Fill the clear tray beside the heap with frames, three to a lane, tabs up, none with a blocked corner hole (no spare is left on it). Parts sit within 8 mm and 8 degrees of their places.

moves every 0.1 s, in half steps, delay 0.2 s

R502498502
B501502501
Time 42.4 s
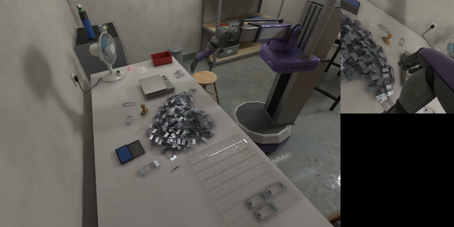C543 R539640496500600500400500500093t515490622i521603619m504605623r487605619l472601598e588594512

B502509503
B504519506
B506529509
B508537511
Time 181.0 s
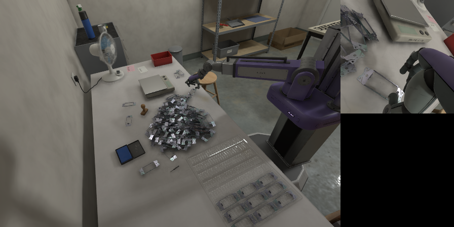C543 R530699532498600497413500550023t516519606i516577605m506537587r491531578l482532570e578645510

hold
hold
R500504500
R500514500
R500526500
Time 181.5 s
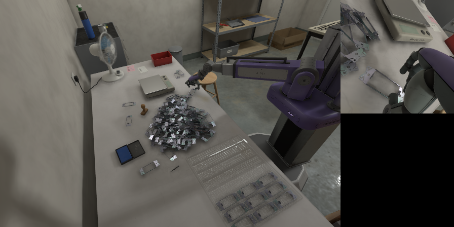C543 R530699532498600497413500550023t516519606i516577605m506537587r491531578l482532570e578646510

R502534500
R502532500
R500524500
hold
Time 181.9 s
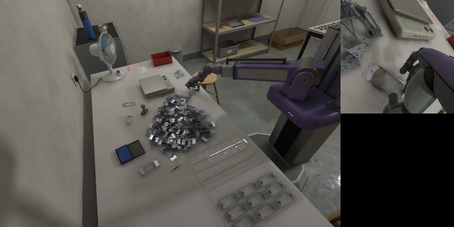C543 R530705532498600497413500550023t516519606i516577605m506537587r491531578l482532570e577650510

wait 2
R502500500t500502499i500498500
Rt501505498i501495500
Rt501508498i501492500
Rt501510499i501490500
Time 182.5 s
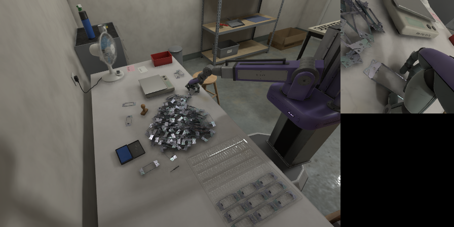C543 R530707532498600497413500550021t516520605i516576605m506537587r491531578l482532570e577652510

Rt500502500i500499500
Rt500502499i500498499m500499498r500500498l501500499
Rt500504498i500497498m500498496r500499496l501499496
Rt501506498i501494498m500498496l502499496
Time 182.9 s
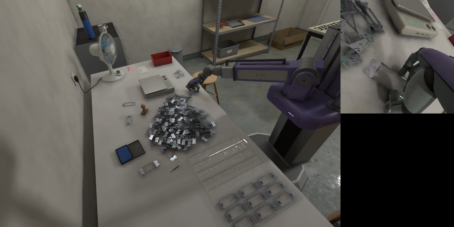C543 R530707532498600497413500550014t517525604i517571605m506536586r491531578l482532570e577652510

Rt501507498i501493498m500498496r500499496l502499496
Rt501508497m500498496r500499496l501500496
Ri501492497m500499496r500499496l501499496
Rt500509497i501491497m500499496r500499496l501500496
R500494498m500499496r500499496l501500496
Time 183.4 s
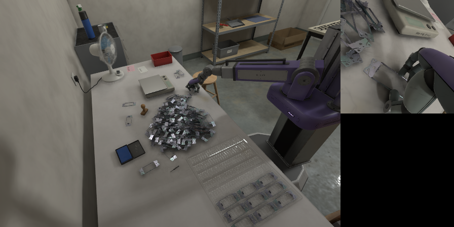C543 R530707532498600497413500550012t517525604i517570605m506533580r492530573l483531564e577652510

R500482498m500499496r500499496
R500458500m500499496r500499496l500500497
R500428500m501499496r500500496
R500402500
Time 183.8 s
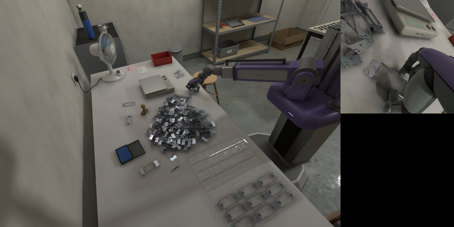C543 R530705532498600497413500550012t517525605i517570605m506532575r492529569l484531559e578649510

R502386500m500500497r500500497
R502394500
R500416500
R500450498
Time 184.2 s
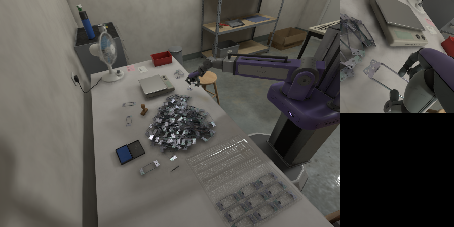C543 R530686532498600497413500550011t517525605i517570605m507532571r492528566l483531557e578633509

R500478500
R500494500
hold
hold
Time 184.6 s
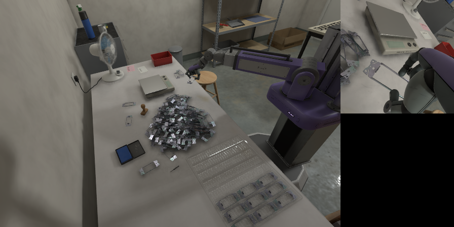C543 R530677532498600497413500550011t517525605i517570605m507532571r492528565l483531557e578628509

R491498484500494500500t501510496i502490496m500501499r500501498
R481496465500486498500
R463494435502474498500t501511496i502489495
R451494414505464497500r500500498
R441494392505456497500
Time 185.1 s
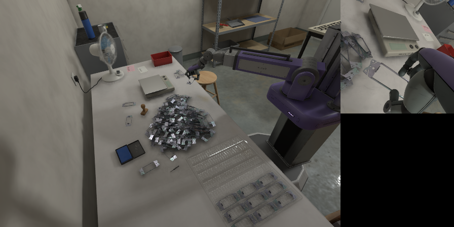C543 R527677528499600497411500545012t518525604i518570605m507533570r492529565l483531557e575628506

R441494383505454497500
R444494378504452499500
R449496375504452499500
R455498372504452499500
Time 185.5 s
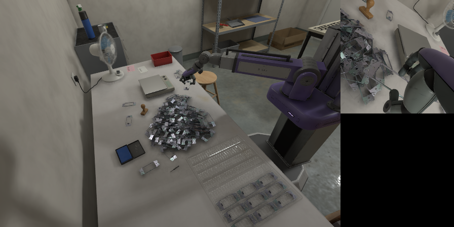C543 R516676508502600501402501518012t518525604i517570605m507533570r492529564l483531557e565626494

R462500371504452501500
R466500370504452501500
R471502367504452501500
R475502366504452501500
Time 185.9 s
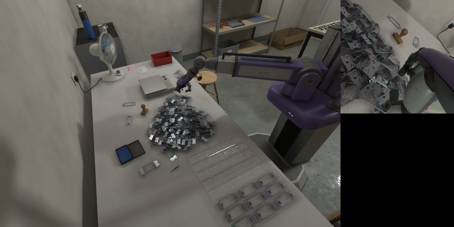C543 R507676483501600506401502487012t518525604i517570605m507533570r492529564l483531557e557626480

R481504365504450501500
R487506367502452500500
R492508365502452502500
R498510365502452502500
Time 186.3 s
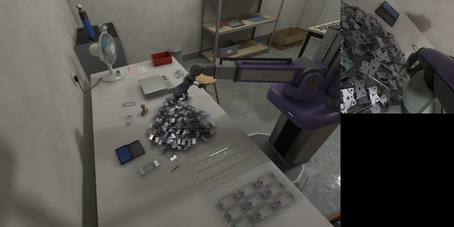C543 R503677458499600510410503456012t518525604i517570605m507533570r492529564l483531557e551627464

R504510366502452502500
R510510367502454502500
R514510368501452504500
R520512367499452504500
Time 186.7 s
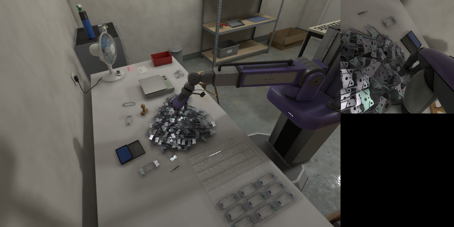C543 R502679432494599511428504431012t518525604i517570605m507533570r492529564l483531557e547628447

R525514370499454504500
R530516369499454504500
R533516370499454504500
R539518373499454504500
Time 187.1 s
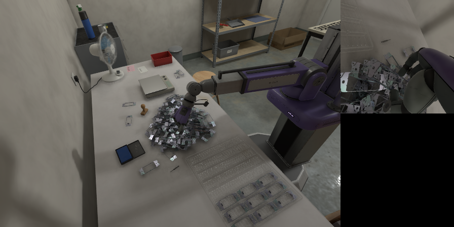C543 R505681407489599509452503412012t518525604i517570605m507533570r492529564l483531557e546631430

R544518377497454504500
R550518380497454505500
R554518381497454505500
R557520383497456505500
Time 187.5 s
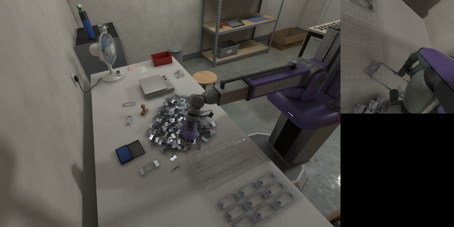C543 R512685382484599505481502402012t518525604i517570605m507533570r492529564l483531557e546634413

R561522384495456503500
R567524387495456503500
R569524394495458503500
R573524397493458505500
